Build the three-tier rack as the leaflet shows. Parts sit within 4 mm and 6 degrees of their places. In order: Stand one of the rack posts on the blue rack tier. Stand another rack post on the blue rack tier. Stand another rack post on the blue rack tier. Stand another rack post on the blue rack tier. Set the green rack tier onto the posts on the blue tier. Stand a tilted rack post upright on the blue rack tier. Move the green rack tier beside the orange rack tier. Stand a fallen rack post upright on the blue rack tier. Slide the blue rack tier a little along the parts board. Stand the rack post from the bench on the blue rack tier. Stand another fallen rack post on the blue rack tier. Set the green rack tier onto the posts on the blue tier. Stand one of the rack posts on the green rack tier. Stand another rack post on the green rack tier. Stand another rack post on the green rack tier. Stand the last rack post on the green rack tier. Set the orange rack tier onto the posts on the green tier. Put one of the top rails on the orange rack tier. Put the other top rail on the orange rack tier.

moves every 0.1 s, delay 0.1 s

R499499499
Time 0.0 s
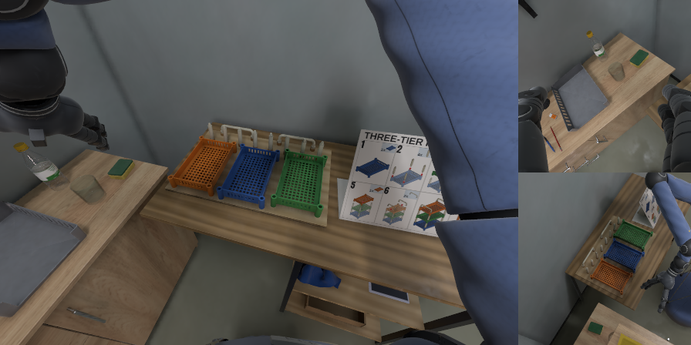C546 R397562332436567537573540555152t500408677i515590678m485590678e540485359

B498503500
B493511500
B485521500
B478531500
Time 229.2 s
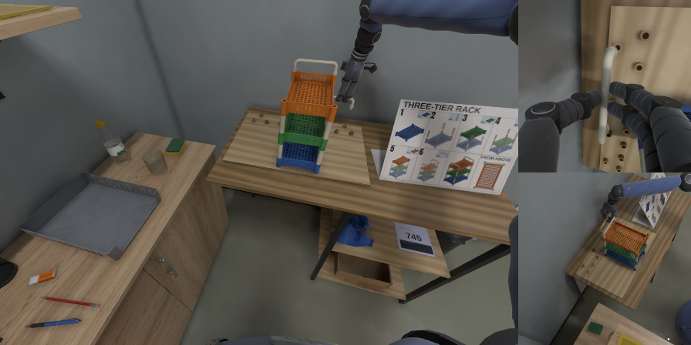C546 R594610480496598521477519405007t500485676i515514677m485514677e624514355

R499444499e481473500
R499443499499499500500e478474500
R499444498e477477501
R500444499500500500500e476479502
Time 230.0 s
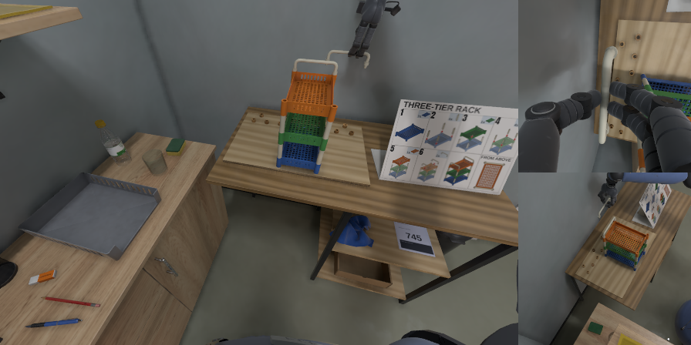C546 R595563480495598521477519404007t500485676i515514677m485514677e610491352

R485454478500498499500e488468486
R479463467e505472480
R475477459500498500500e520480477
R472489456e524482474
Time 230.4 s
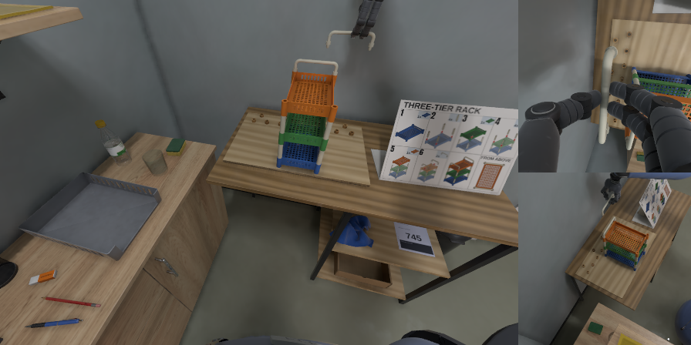C546 R588545470496598521480520404007t500485676i515514677m485514677e608476344

R470497454e523483474
R468499453e521487478
R468501453
R468504454
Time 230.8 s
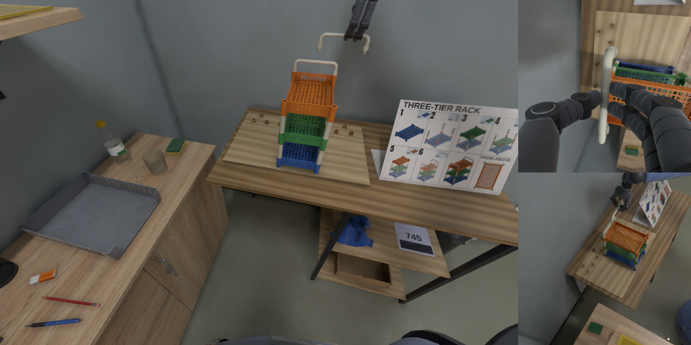C546 R575544451496598521480520404007t500485676i515514677m485514677e620468331

R469506454
R469509454
R469512454e514502491
R470514456e512502492
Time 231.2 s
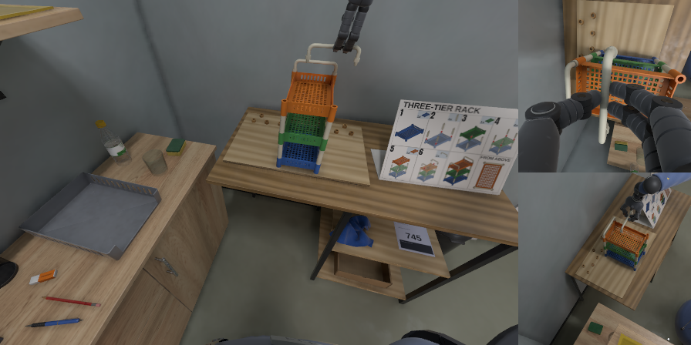C546 R563548432496598521480520404007t500485676i515514677m485514677e629467324

R470516456
R470517456
R474516461
R477514467
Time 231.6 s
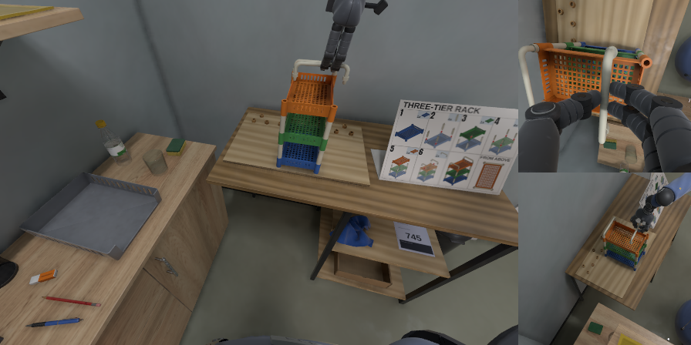C546 R551555414496598521480520404007t500485676i515514677m485514677e634467320

R481511474e503503501
R487507481e501501500
R493503489
hold
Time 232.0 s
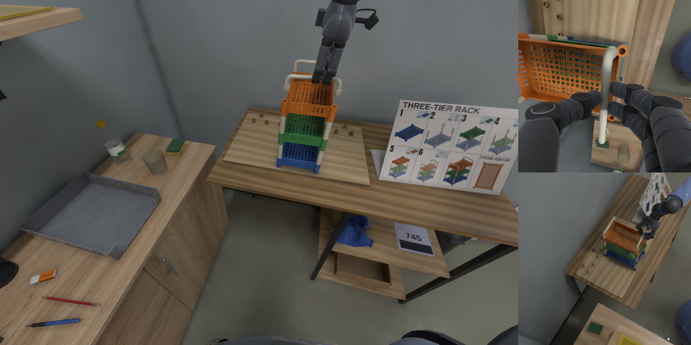C546 R545559404496598521480520404007t500485676i515514677m485514677e635468320

hold
hold
R498504496499502501500
R498509494498504501500
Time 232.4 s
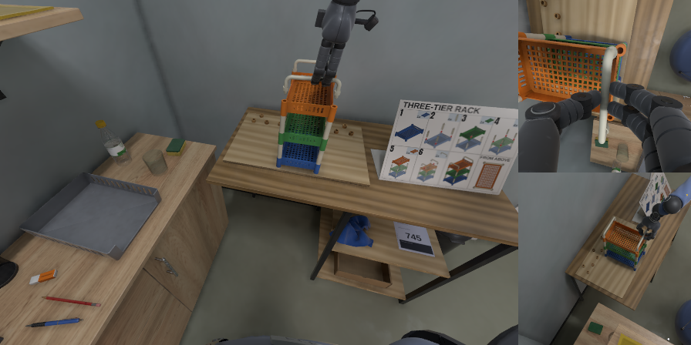C546 R545560404495598520480519404007t500485676i515514677m485514677e635468320

R499511495
R499510497
R499509498
R499508498
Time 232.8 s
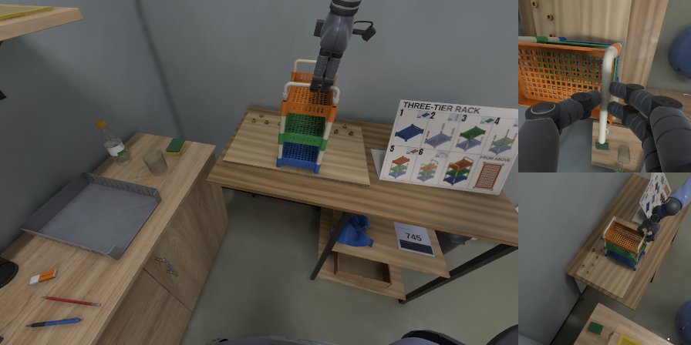C546 R544565402495598519477517404007t500485676i515514677m485514677e636470321

R499508498
R499507498
R499504499
hold
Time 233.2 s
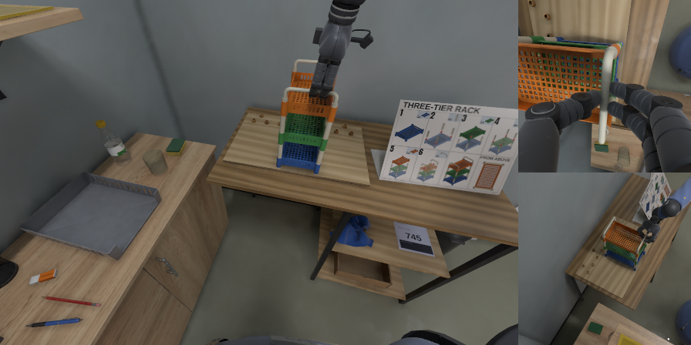C546 R544568402495598519477517404007t500485676i515514677m485514677e637473322

hold
Rt500505498i500495499m500495499
R499500499t500499500i500499500m500499500
Rt500498500i500502500m500501500
Rt500498500i500503500m500503500
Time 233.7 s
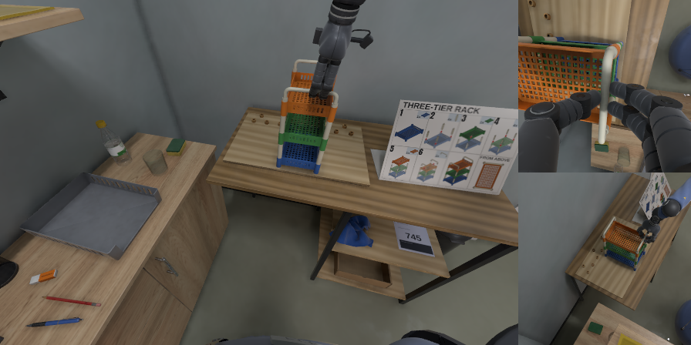C546 R545568402495598519477517404008t500484676i515515678m485515678e637473323

Rt500497500i500504500m500504500
Rt500492500i500508500m500509500
Rt500491500i500508500m500508500
hold
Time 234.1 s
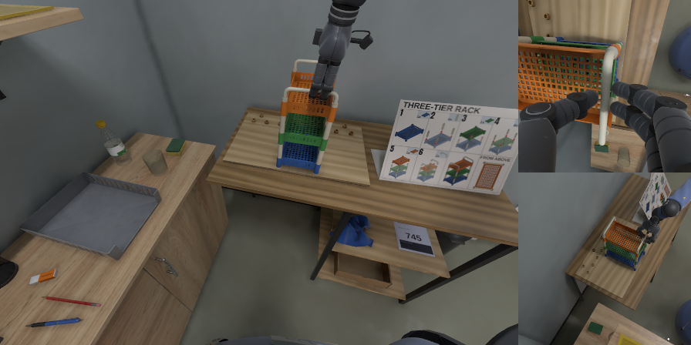C546 R545569402495598519477517404020t500478676i515521678m485521678e637473323

hold
hold
Rm500501500
Rt500500501
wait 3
R499489497
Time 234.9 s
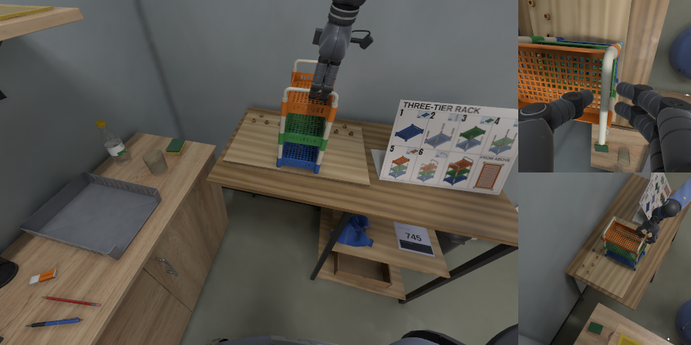C546 R545568402495598519477517404030t500473677i515525678m485525678e637473323

R500479495e501492492
R500469492e499483484
R500463488502500499500t500496500i500505501m500504501e496473475
R501460479506500498500t500487500i500513501m500513501e502473467
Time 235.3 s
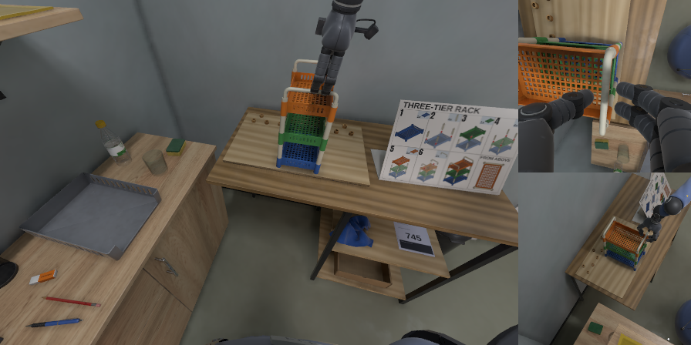C546 R545561400495598519477517404030t500473677i515525678m485525678e637468318

R501460470511500497500t500479500i500521500m500520500e511480464
R502465467513500497500t500475500i500525500m500525500e515487466
R502472470511500497500t500473499i500527499m500527499e513490471
R500480477508500498500t500475500i500528500m500528500
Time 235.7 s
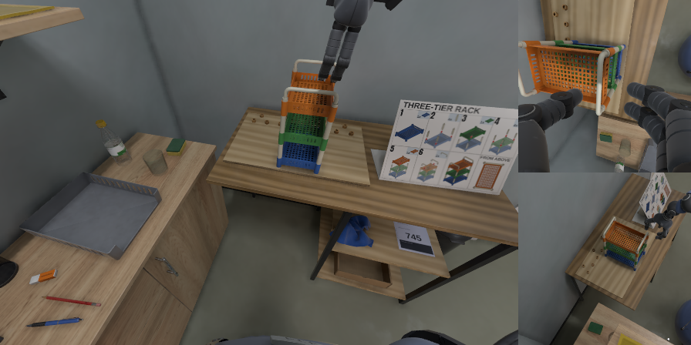C546 R546545390498595532478531408068t500454677i515544678m485544678e640458304

R499486485506500498500t500473500i500528500m500528500
R498492492t500473500i500525500m500525500
Rt500479499i500520499m500520499
Rt500489500i500512499m500512499
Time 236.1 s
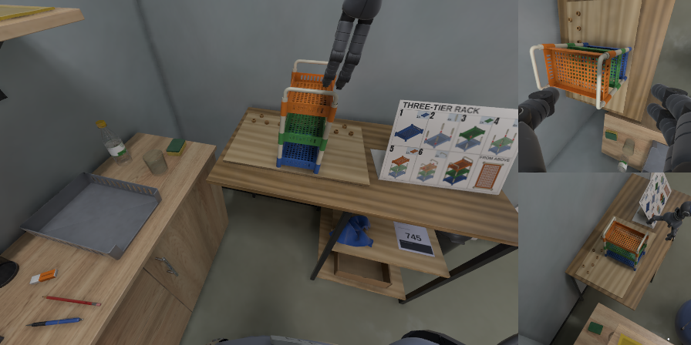C546 R547539384500591542479541411136t500420677i515579679m485578679e642456297

Rt500496500
Rt500498500
R499498498
hold
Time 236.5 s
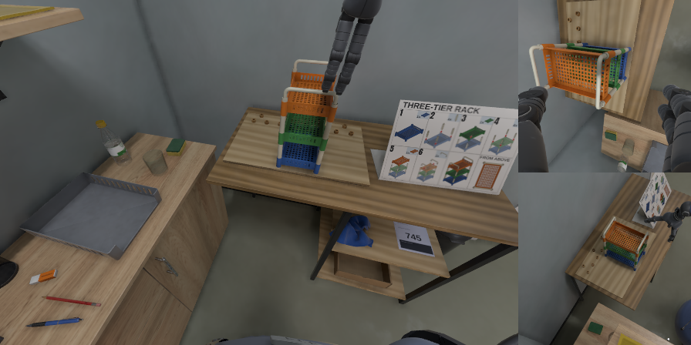C546 R547539384500591541479540411152t500408677i515591678m485590678e642455297

hold
hold
Rt500501500
hold
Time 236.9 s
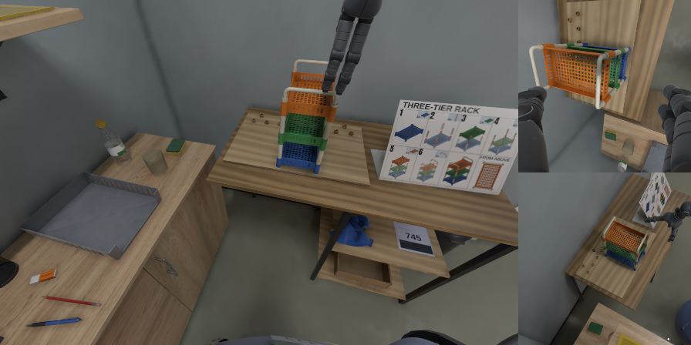C546 R547539384500591541479540411152t500407677i515591678m485590678e642455297

hold
hold
hold
hold
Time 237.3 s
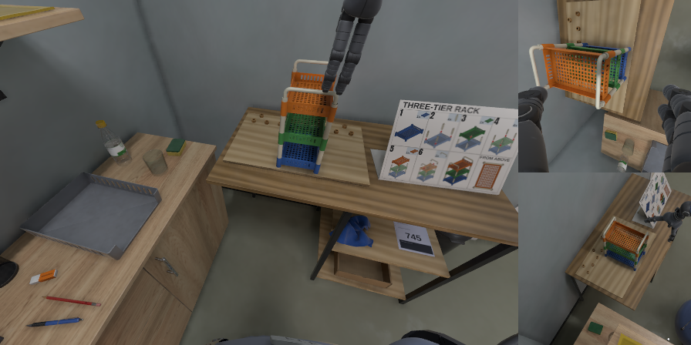C546 R547539384500591541479540411152t500408677i515591678m485590678e642455297

done
